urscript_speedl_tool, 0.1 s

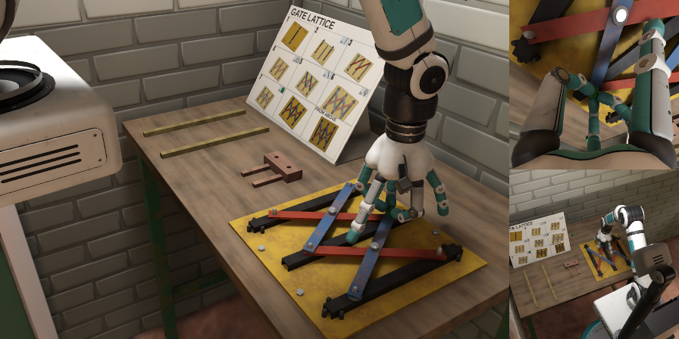R 230 478 648, 0 100 0, -40 0 92, 12, tips 0 -13 132, 98 -32 142, 8 11 133, -9 12 133, -89 -29 145. Base. Camera 512, 0 52 86, 100 0 0

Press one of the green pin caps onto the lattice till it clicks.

speedl(in_tool([0.000, 0.000, 0.000, 0.00, 0.00, 0.00]), a=5)
rq_move(242)
set_thumb([0.000, -0.010, 0.010])
set_index([0.016, -0.005, -0.010])
set_middle([0.005, 0.010, 0.006])
set_ring([0.000, 0.000, 0.000])
set_little([-0.026, -0.004, -0.011])
set_base([0.000, 0.000, 0.00])
